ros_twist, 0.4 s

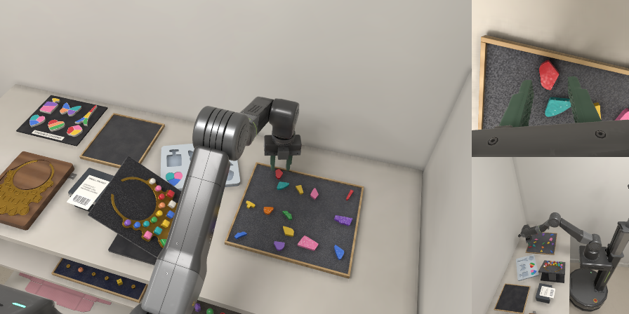R 741 -100 53, 0 0 -100, 30 -95 0, 38. Base. Camera -178 -249 1084, 65 21 -73, 29 -96 -2

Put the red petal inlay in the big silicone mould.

twist: {linear: {x: 0.000, y: 0.003, z: -0.005}, angular: {x: 0.00, y: 0.00, z: 0.00}}
gripper: {position: 0.038}
cmd_vel: {linear: {x: 0.000, y: 0.000}, angular: {z: 0.000}}
